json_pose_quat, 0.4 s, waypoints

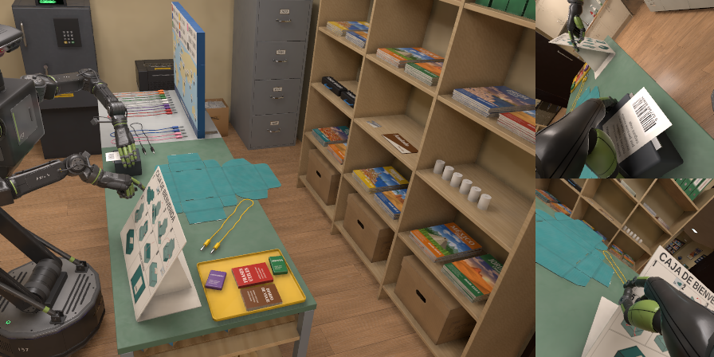R 532 -263 994, 26 6 -96, 93 24 27, 0, tips 33 79 94, 29 110 121, 5 40 64, -10 37 59, -22 37 54. L 408 177 903, 17 1 -99, -30 95 -4, 96, tips 14 33 110, 21 -122 115, 4 -116 120, -13 -117 115, -28 -110 99. Base. Camera 916 -1552 1899, 6 85 -52, 100 -3 7
{"right": {"position": [0.532, -0.263, 0.994], "rotation": [0.084, 0.609, 0.782, 0.104], "gripper": 0.000, "thumb": [0.033, 0.079, 0.094], "index": [0.029, 0.110, 0.121], "middle": [0.005, 0.040, 0.064], "ring": [-0.010, 0.037, 0.059], "little": [-0.022, 0.037, 0.054]}, "left": {"position": [0.408, 0.177, 0.903], "rotation": [0.085, -0.151, 0.985, -0.008], "gripper": 0.096, "thumb": [0.014, 0.033, 0.110], "index": [0.021, -0.122, 0.115], "middle": [0.004, -0.116, 0.120], "ring": [-0.013, -0.117, 0.115], "little": [-0.028, -0.110, 0.099]}, "base": [0.000, 0.000, 0.000]}

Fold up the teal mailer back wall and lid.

{"right": {"position": [0.539, -0.283, 0.995], "rotation": [0.081, 0.611, 0.781, 0.104], "thumb": [0.034, 0.079, 0.094], "index": [0.028, 0.111, 0.120]}, "left": {"position": [0.406, 0.182, 0.897], "rotation": [0.093, -0.159, 0.980, -0.070], "thumb": [0.015, 0.027, 0.114], "index": [0.021, -0.113, 0.120], "middle": [0.004, -0.115, 0.120], "ring": [-0.013, -0.113, 0.118], "little": [-0.028, -0.108, 0.099]}}
